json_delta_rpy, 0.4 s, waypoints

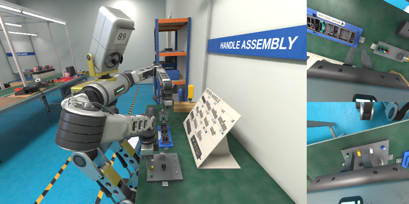R 305 -180 46, 0 0 -100, -25 97 0, 23. L 315 222 89, -5 -3 -100, -36 93 -1, 22. Base. Camera 466 -655 524, -25 90 -35, 97 25 -4

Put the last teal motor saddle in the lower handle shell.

{"right": {"position": {"x": -0.2, "y": 0.0, "z": 0.6}}, "left": {"position": {"x": -32.8, "y": 149.6, "z": -7.8}, "rotation": {"roll": -1.3, "pitch": 3.6, "yaw": 7.8}}, "base": {"forward": -0.1, "left": 0.0, "turn_left": 0.0}}
